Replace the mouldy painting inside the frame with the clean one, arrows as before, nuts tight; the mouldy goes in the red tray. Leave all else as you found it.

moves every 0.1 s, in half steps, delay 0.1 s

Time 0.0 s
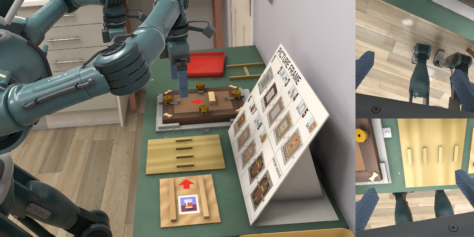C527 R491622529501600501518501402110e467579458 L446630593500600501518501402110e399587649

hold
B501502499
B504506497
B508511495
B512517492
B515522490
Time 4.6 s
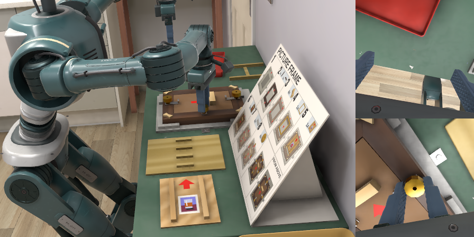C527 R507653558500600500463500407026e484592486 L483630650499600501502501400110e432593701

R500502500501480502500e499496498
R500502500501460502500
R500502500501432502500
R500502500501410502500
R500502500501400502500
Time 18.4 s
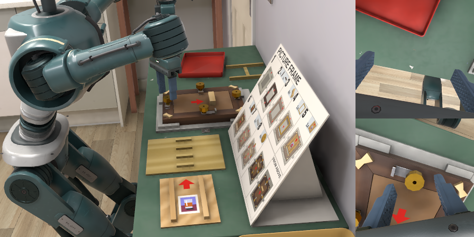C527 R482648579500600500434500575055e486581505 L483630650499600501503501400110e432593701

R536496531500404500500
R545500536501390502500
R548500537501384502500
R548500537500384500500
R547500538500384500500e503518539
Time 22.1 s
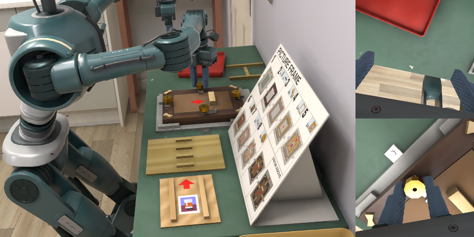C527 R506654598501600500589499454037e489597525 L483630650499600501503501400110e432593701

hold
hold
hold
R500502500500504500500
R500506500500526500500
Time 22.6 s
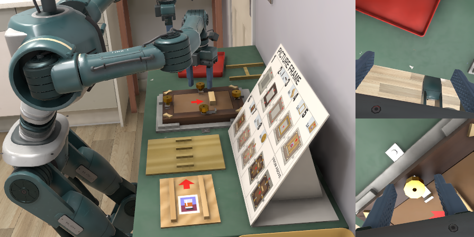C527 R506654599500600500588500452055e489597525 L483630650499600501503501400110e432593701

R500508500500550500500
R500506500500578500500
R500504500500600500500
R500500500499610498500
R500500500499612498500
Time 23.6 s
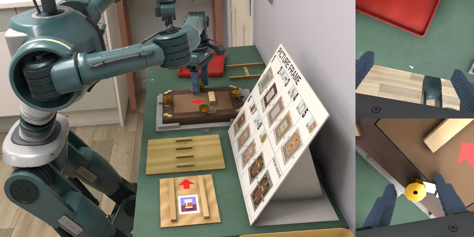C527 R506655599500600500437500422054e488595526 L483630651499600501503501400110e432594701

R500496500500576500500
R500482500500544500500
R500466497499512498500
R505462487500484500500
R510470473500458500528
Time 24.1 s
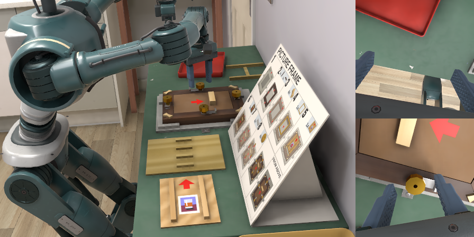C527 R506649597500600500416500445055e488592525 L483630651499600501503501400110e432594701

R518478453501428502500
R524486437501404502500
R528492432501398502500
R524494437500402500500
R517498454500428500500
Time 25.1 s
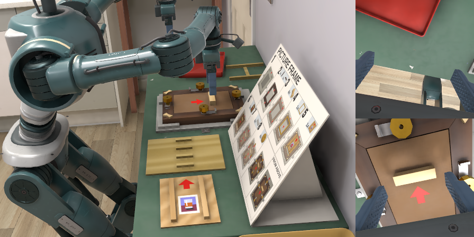C527 R514647578500600500502500400083e489593507 L483630650499600501503501400110e432594701

hold
hold
R500512500500500500497
R500524500
R500536500502500499500
R500538500
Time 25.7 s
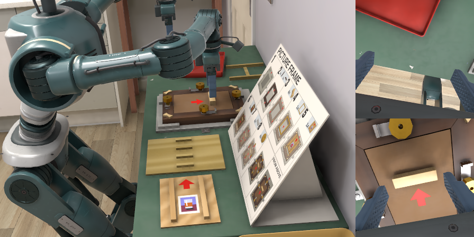C527 R514650578500600500502500400080e489595507 L483630650499600501503501400110e432594701

R500530500
R500516500
R500506500
hold
hold
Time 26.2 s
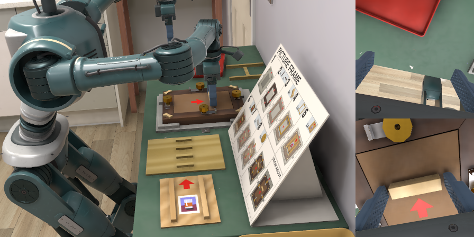C527 R514656578500600500502500400080e489598507 L483630650499600501503501400110e432594701

R500500500500502500481
hold
R500500500500500500500
hold
hold
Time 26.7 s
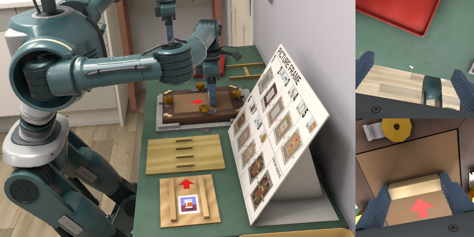C527 R514656578500600500502500400068e489598507 L483630650499600501503501400110e432594701

R500500500500500500492
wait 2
R500490500
R500476500
R500458500
R499448498
R497454490
R493468473
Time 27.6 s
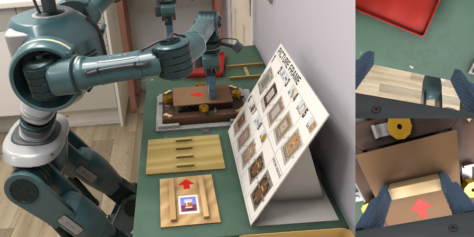C527 R514647578501600500502500400068e489593506 L483630651499600501503501400110e432594701

R485484444
R477494419
R471498396
R468498385
R466498379e450498388
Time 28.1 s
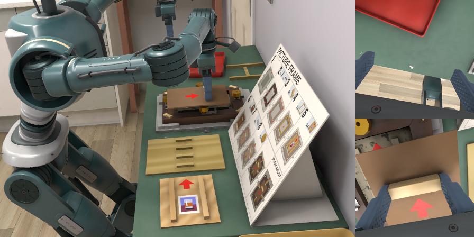C527 R508644558501600501502501400068e483593483 L483630650499600500503500400110e432594701

R465500378e440498391
R466500379
R469500383
R472502398
R477506419
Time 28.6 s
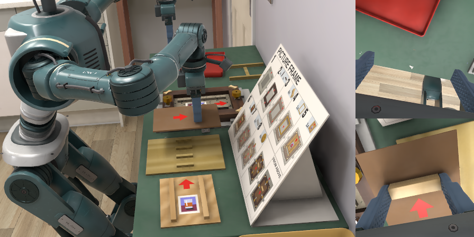C527 R500644526501600501502501400068e465594456 L483630650499600500502501400110e432593701

R486520449
R493536476
R497548492
R499554498
R500548500
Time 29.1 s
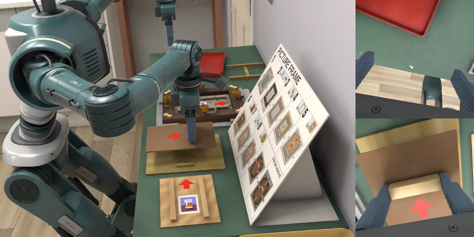C527 R497654517501600500501500400068e459599451 L483630650499600501503501400110e432593701

R500536500
R500522500
R500512500e501498502
R500506500
hold
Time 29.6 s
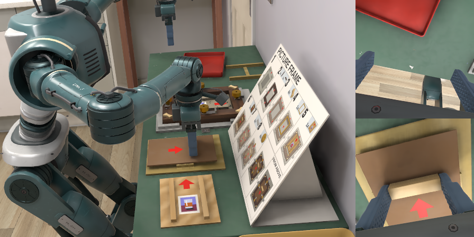C527 R497660516501600500501500400068e459601451 L483630650499600501502501400110e432593701

hold
R500500500
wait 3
R500500500500500500510
R500500500500500500509
hold
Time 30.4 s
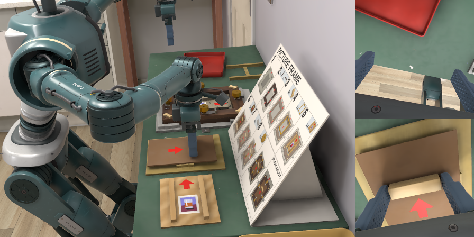C527 R497660516501600500501500400077e459601451 L483630650499600501503501400110e432593701

hold
R500494500 L502502496
R500478500 L507504485
R500464497500502500521 L513508466
R500460490500508500500 L523512442
R499468474500522500500 L534516420500500500488
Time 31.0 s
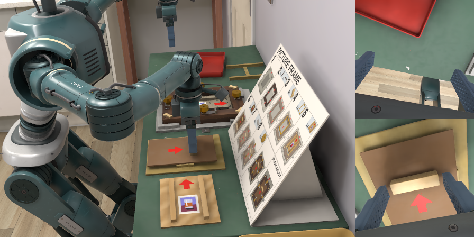C527 R497655516501600500500500400083e458599451 L485631645499600501503501400110e439592699

R496484442501546502500 L542522400
R492496413501570502500 L545524390e597478436
R491500391500588500500 L545526387e596482425
R491500379498596501500 L547524386e592488415
R491502376498598501500 L548526385e584496411
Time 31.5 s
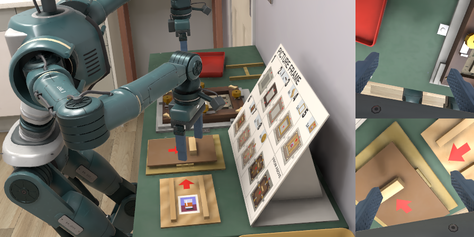C527 R496651495501600500445501416098e440600441 L497638618499600501503501400098e464587681

R491502379498598501500 L548524385497502500500e575500405
R491502384499594498500 L547524386e566504402
R492502398499582498500 L546524392e556506402
R494502426498558501500 L542522404
R496500456498534501500 L533518423
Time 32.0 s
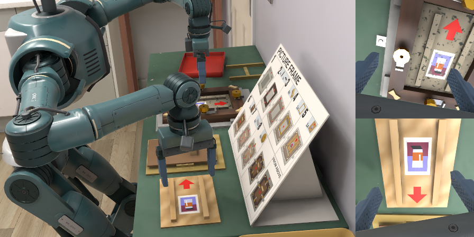C527 R493652465501600501401501485098e423601436 L509644588499600501502501400098e481588654

R498500484498514501500 L523512449
R499498498500504500500 L514504471
R501498502 L506500488
L503500498499500498500
R500500500
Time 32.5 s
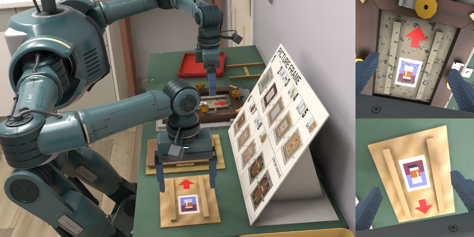C527 R493652461500600500400500496098e422602436 L514646578499600500502500400098e484590646

hold
R500504500500500500495 L500504500500500500495
R500514497 L498512501
R501524494 L500526503
R501534494 L500542503
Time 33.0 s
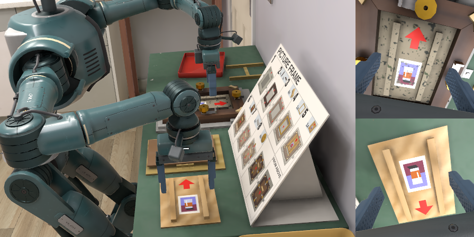C527 R493654461500600500400500496093e422602436 L514649578500600500502500400093e484591647

R499540496499500498500 L500552503
R499540498 L500548503502498499500
R500534500 L500536503
R500520500 L500520500e500500497
R500510500 L500510500e500498497
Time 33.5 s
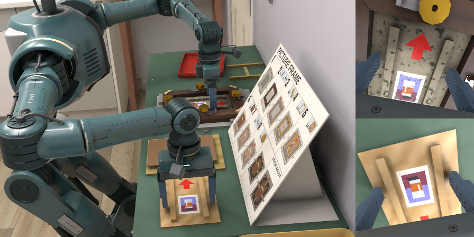C527 R493663460501600500400501496093e422603436 L514660579500600501503501400093e485596647

L500502500
hold
hold
R500498500500500500482 L500500500500500500482
hold
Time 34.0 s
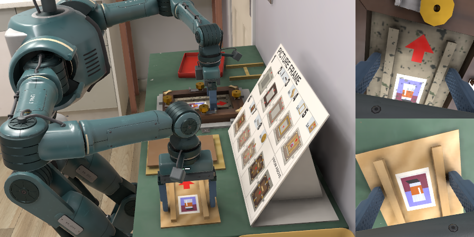C527 R493664460501600500400501496092e422603436 L514660579500600501502501400092e485596647

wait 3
R500500500500500500492 L500500500500500500493
hold
hold
R500486500 L500488500
R500470500 L500474500
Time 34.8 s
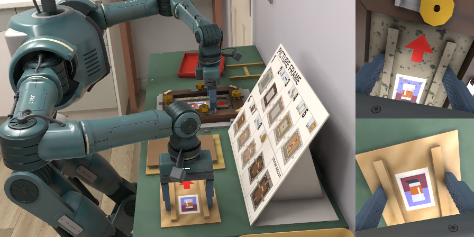C527 R493664460501600500400501496082e422603436 L514660579500600501503501400082e485595647

R500446500 L500456500
R501430502 L500444500
R500428510500504500500 L501442504
R500440524500510500500 L499454516500494500500
R499464554501520502500 L499472540500482500500
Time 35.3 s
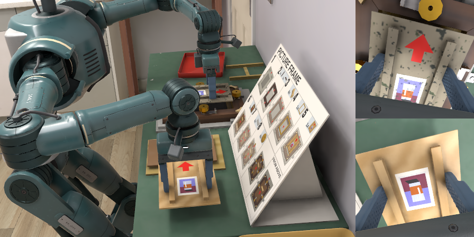C527 R493648462501600500400501498082e423601436 L514647579501600501503501400082e484590649

R497484583501532502500 L498490570501472502500e477486561
R496496608500542500500 L500498600498460501500
R496498623500548500500e563484517 L498500622500450500500
R496500630500550500500e574478521 L497500632500446500500
R495500628500550500500 L497500632500444500500
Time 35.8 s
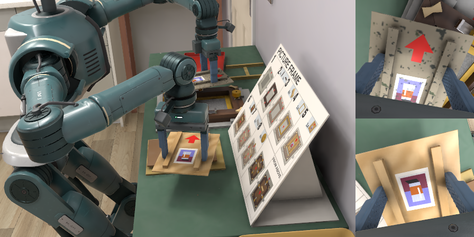C527 R492645491501600500407501536082e438598440 L513645607501600500542500409082e473588671

R495500628502552499500 L497500632501444502500
R495500628503552500500 L497498632501446502500
R497500627501552502500 L497500632500446500500e428508568
R497500627500552500500 L497500632500446500500e428506558
R495500628500552500500 L497500632500446500500e430506550
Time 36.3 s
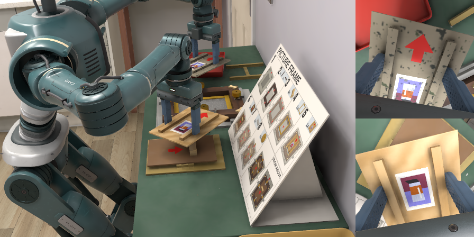C527 R491645523500600500430500572082e464593456 L512645639500600500578500438082e454591690

R498500629502550499500 L498500629500446500500
R507498627502550499500e575478606 L499498623502448499500
R517500628502552499500 L498500612502454499500
R526500626500550500500 L497510583500466500500
R529500621500548500500 L498522553500478500500
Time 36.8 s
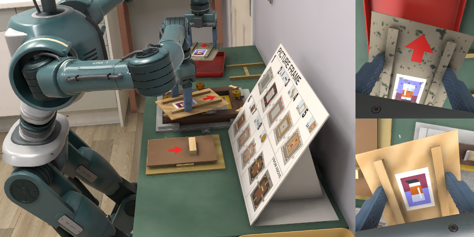C527 R492645557500600500471499596082e484589486 L511646672501600500598499480082e440595699

R532504600502540499500 L500536524
R528510574502530499500 L500546507
R519514541502516499500 L500542500500500500500
R510516515502506499500 L500528497
R504510502 L500512497
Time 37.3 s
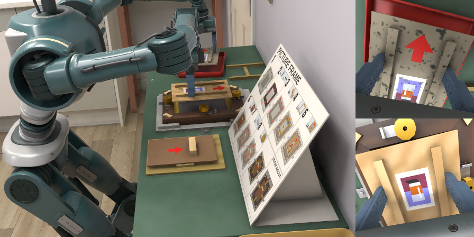C527 R499647578500600501497499600082e488590503 L511656677501600500599499487082e439598699

hold
hold
hold
R499502498 L500500500
R500508500497500500500 L501504502
R500510500 L500506503
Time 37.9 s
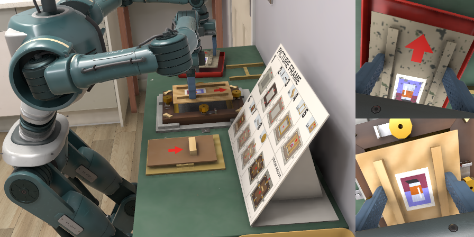C527 R499649578500600501498499600082e488590503 L511657676501600500599499487082e439598699

R500510500496500498500 L500506503
R500510497497500495500 L500506503
R502512499494500495500 L501508502
R502512499493500493500 L501510502
R500510500 L500510500
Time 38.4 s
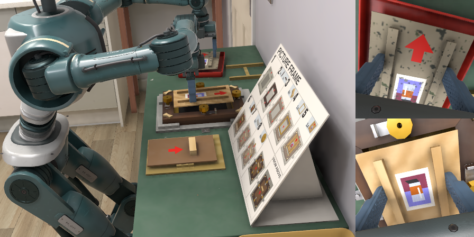C527 R499652578504600496498504600082e489591506 L511659677501600500599499487082e439598699

R500510500498500497500 L500510500
R502510499 L500508500
R500510500 L500510500
R498508501 L500510500
R497506502 L500508500
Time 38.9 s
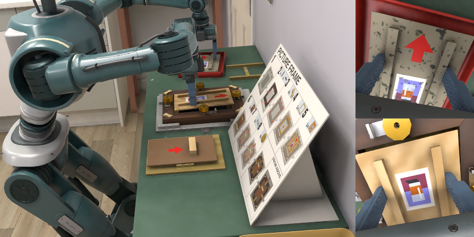C527 R499655578505600495498505600082e489592506 L511662677501600500599499487082e440599699

R497506502503500500500 L500506500
R498508501506500501500
R500510500506500501500
R500510500506500501500
R500510500504500502500
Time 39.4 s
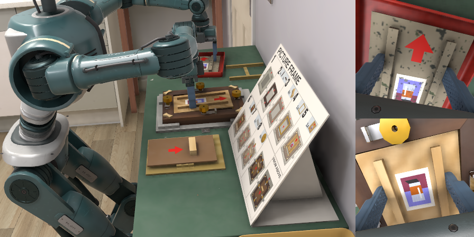C527 R499657578504600499498502600082e489593505 L511663677501600500599499487082e440599699

R500510500502500503500
R500510500501500504500
R502510499501500504500
R502508499501500504500
R500504500501500502500
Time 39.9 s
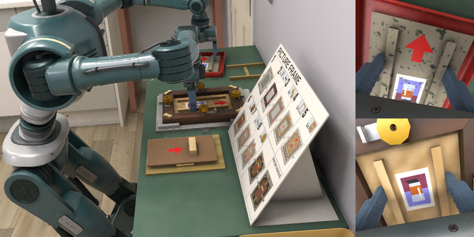C527 R499660578500600501498499600082e489596504 L511663677501600500599499487082e440599699

hold
hold
L500502500
R499502498498500501510 L500506500501500502510
R499502498498500501509 L500506500501500502509
L500502500500500500500
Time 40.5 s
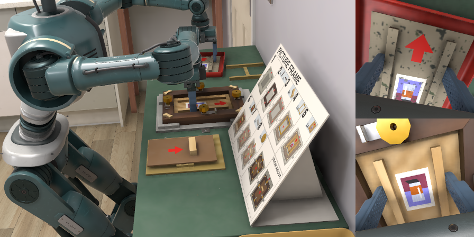C527 R499660578500600501498499600090e489596504 L511663677500600501599500487087e440600699

hold
R501496502 L500496500
R501480502 L500484500
R500460500 L500468500
R499448496500492500500 L499446498e497478500
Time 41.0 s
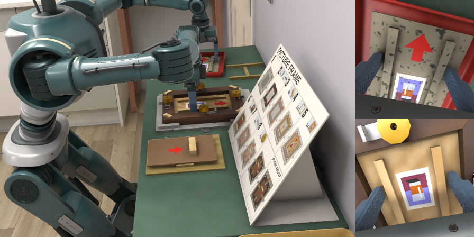C527 R499657578500600500498500600091e489594504 L511661677500600500599500487091e440599699

R500446486500480500494 L500428500e497476500
R499466467500454500500 L500420500
R499486447500424500500 L500424500
R499500432501400502500 L500440500
R497502423501388502500 L500458500
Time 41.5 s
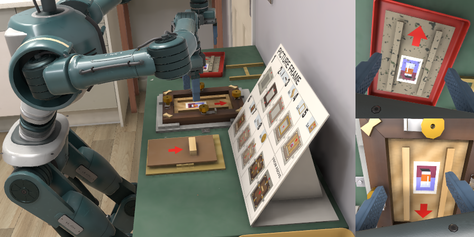C527 R498648569500600500456500590085e486592493 L511642677501600500599499487091e439594699

R496500422500384500500e475506427 L500480500
R496498422500382500500e471504428
R498500421500382503500e469510431 L500500500
R499500422500382503500e465508434
R498502421500382500500
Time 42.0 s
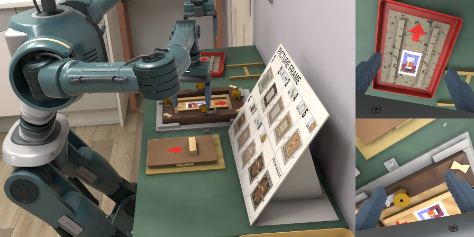C527 R498648548500600500400500504085e478594473 L511638677500600500599500487091e440593699

R496500422500382500500
R496500422501382502500 L500500500
R499500422501382502500
R497500423498386501500
R498500431498394501500
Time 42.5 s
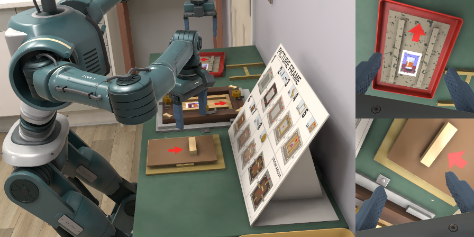C527 R497648525500600500460500409085e465598457 L511639677500600500599500487091e440593699

R499500447500418500500e461502466
R500500466500448500500e473494480
R498500484500474500500e490496493 Le497498500
hold
hold
